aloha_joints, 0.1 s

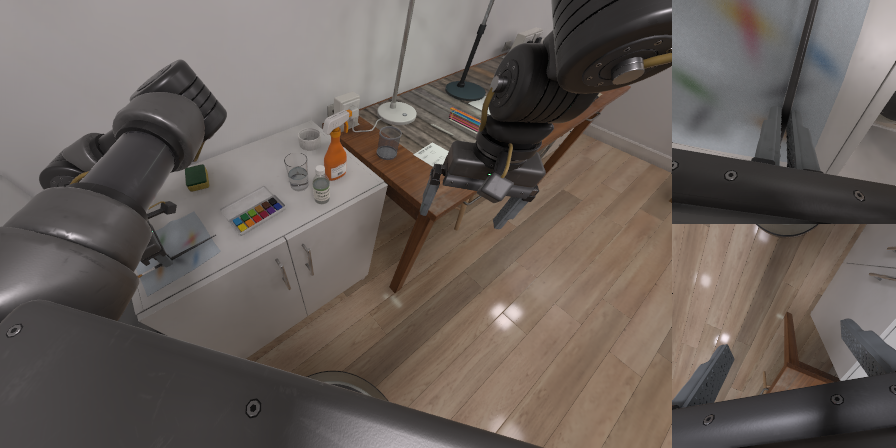R joints 131 17 -115 118 -61 29 -170, 441 -121 287, 0 0 -100, 0 100 0, 110. L joints 92 9 115 115 66 -9 -67, 335 530 31, 0 0 -100, -59 -81 0, 8. Torso joints 709. Base. Camera 123 18 617, 59 15 -79, 24 -97 0
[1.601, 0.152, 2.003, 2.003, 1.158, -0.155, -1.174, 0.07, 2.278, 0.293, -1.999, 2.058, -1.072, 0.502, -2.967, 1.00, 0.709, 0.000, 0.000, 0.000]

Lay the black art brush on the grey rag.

[1.597, 0.151, 2.007, 1.998, 1.156, -0.158, -1.168, 0.05, 2.278, 0.293, -1.999, 2.057, -1.072, 0.503, -2.967, 1.00, 0.709, 0.000, 0.000, 0.001]
